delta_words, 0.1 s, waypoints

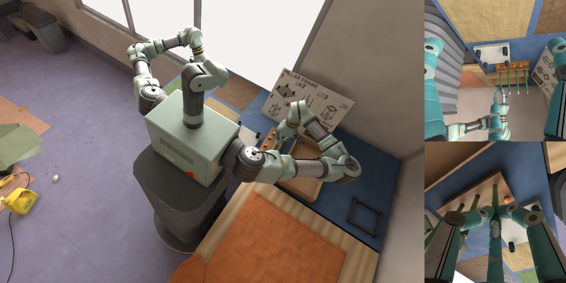R 412 910 588, 0 100 0, -100 0 4, 5, tips 0 -10 146, 9 5 146, -10 6 146. L 40 834 914, 38 84 -39, 33 27 91, 142, tips 0 82 147, 71 -41 147, -71 -41 147. Base. Camera 1875, 6 85 53, 100 -7 0

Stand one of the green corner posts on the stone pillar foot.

R up 18 near 1 tipaway 0 open 20t500524484i470483474m530482474 L right 0 tipaway 0 B500500500
